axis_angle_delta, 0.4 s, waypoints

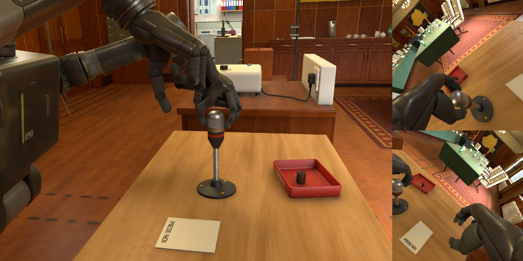R 459 -241 1073, 0 0 -100, 100 0 0, 36, tips 15 21 124, 24 72 125, 6 72 125, -10 41 66, -22 39 59. L 519 0 974, 0 0 -100, -98 17 0, 39, tips 15 -20 124, 24 -74 125, 6 -74 126, -10 -40 66, -21 -40 59. Base. Camera 486 -734 1187, -2 95 -30, 100 1 -3

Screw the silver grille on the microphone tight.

right position: 0.0 0.0 0.0; gripper: 3.6; thumb: 0.0 0.0 0.0; index: 0.0 0.0 0.0; middle: 0.0 0.0 0.0; ring: 0.0 0.0 0.0; little: 0.1 0.0 0.0
left position: 0.0 -0.1 0.0; rotation: 0.01 0.00 1.00 53.9; gripper: 3.9; thumb: 0.0 0.1 0.0; index: 0.0 0.0 0.0; middle: 0.0 0.0 0.0; ring: 0.0 0.0 0.0; little: 0.0 0.1 0.1
base: 0.0 0.0 0.0
